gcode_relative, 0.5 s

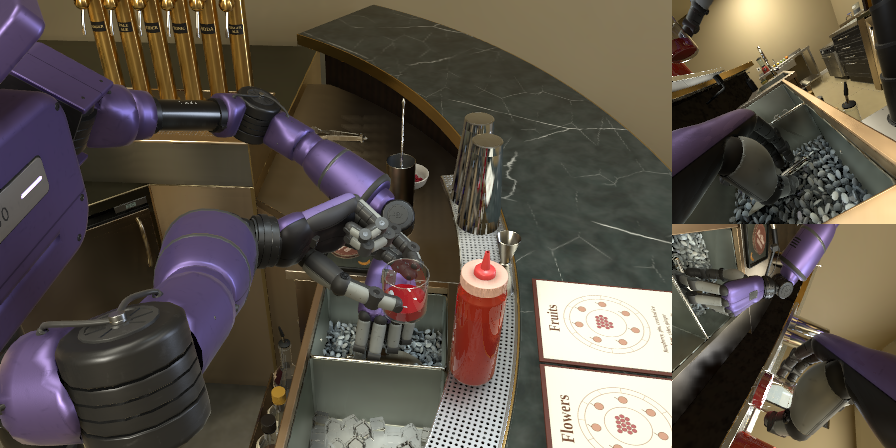R 750 148 1170, 91 -22 -36, 24 97 0, 74, tips 27 29 218, 42 129 219, 11 129 219, -18 75 98, -39 73 89. L 671 337 764, -9 -26 -96, -3 97 -25, 30, tips 26 -54 218, 42 -110 220, 11 -110 219, -17 -70 115, -37 -68 104. Camera 790 -718 1926, -14 80 -59, 99 15 -3

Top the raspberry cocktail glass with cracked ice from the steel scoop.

T1 G91 G1 X-0.2 Y0.0 Z0.0 A0.0 B0.0 C0.0 S59.0
T2 G91 G1 X-0.2 Y-0.7 Z-4.5 A0.0 B0.0 C0.0 S29.8
